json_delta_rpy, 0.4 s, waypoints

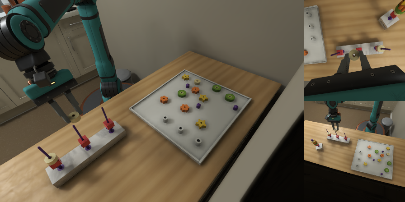R 577 -310 202, 33 7 -94, 19 -98 0, 29. Camera 974 -306 540, -58 42 -70, 63 77 -6

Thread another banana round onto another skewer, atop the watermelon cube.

{"arm": {"position": {"x": 2.9, "y": -14.7, "z": -15.2}, "rotation": {"roll": -0.1, "pitch": 0.0, "yaw": 0.0}, "grip": 0.25}}
